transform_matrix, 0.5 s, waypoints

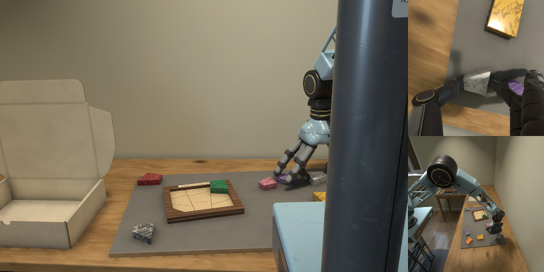R 775 11 40, 0 0 -100, -25 97 0, 47, tips 0 -37 175, 30 111 168, 0 34 177, -30 117 163. Base. Camera -297 301 544, 94 4 -33, 3 -100 -5
matrix: -0.967 -0.255 -0.003 0.775 -0.255 0.967 0.004 0.011 0.002 0.005 -1.000 0.040; gripper: 0.047; thumb: 0.000 -0.037 0.175; index: 0.030 0.111 0.168; middle: 0.000 0.034 0.177; ring: -0.030 0.117 0.163
base: 0.000 0.000 0.000

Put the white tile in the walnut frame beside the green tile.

matrix: -0.969 -0.248 0.000 0.769 -0.248 0.969 0.004 0.024 -0.001 0.004 -1.000 0.078; gripper: 0.033; thumb: 0.000 -0.021 0.171; index: 0.030 0.108 0.169; middle: 0.000 0.009 0.170; ring: -0.030 0.101 0.173
